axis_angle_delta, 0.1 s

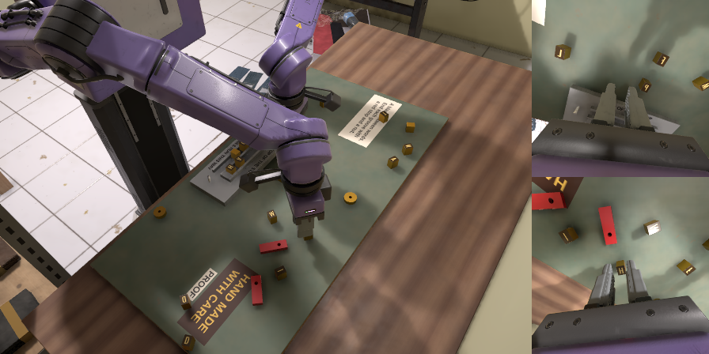R 619 -95 60, -1 0 -100, -79 62 0, 22. L 483 41 75, 0 -1 -100, 25 -97 0, 19. Camera 871 -423 687, -46 46 -76, 76 64 -8

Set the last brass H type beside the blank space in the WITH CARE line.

right position: 0.5 0.5 -0.5; rotation: 0.38 -0.93 -0.05 0.4
left position: 6.1 6.0 -0.2; rotation: 0.05 0.01 1.00 10.2
